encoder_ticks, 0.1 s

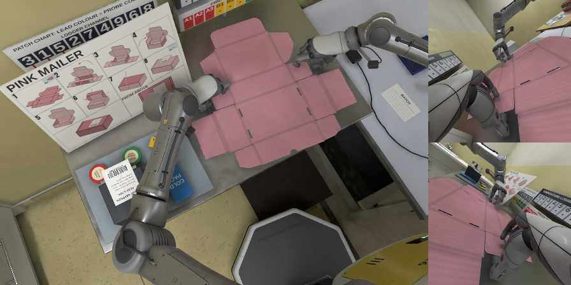R joints 34 43 -43 88 93 -45 -51, 643 -159 12, 10 28 -95, 30 91 30, 25, tips 15 21 122, 17 79 124, 7 47 80, -11 44 71. L joints 32 38 -38 88 88 -49 -50, 645 136 11, 9 -29 -95, -29 91 -30, 25, tips 15 -22 122, 17 -78 124, 7 -47 80, -11 -43 71. Torso joints 884. Base. Camera 260 298 975, 26 -10 -96, -37 -93 0
2434,2533,1560,3048,3111,1531,1462,25,15,21,122,17,79,124,7,47,80,-11,44,71,2414,2478,1614,3046,3044,1485,1482,25,15,-22,122,17,-78,124,7,-47,80,-11,-43,71,884,0,0,2048

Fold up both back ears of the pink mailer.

2435,2523,1556,3048,3104,1537,1468,26,14,21,123,16,79,124,7,47,81,-11,44,72,2415,2467,1609,3047,3033,1492,1491,25,14,-21,123,16,-78,124,7,-47,81,-11,-44,72,883,0,0,2048
